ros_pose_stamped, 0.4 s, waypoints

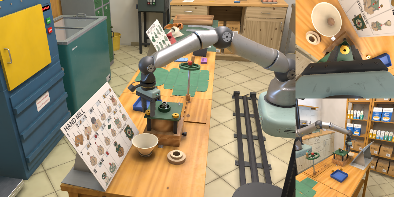R 658 300 163, 0 0 -100, 83 -56 0, 42. Base. Camera 382 1473 851, 20 -87 -46, -98 -22 -2
pose: {position: {x: 0.6575, y: 0.3003, z: 0.1633}, orientation: {x: 0.883, y: 0.469, z: 0.002, w: 0.000}}
gripper: {position: 0.0419}
base: {forward: 0.0000, left: 0.0000, turn_left: 0.000}

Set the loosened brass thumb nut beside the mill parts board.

pose: {position: {x: 0.6575, y: 0.3004, z: 0.1632}, orientation: {x: 0.997, y: 0.071, z: 0.002, w: 0.001}}
gripper: {position: 0.0019}
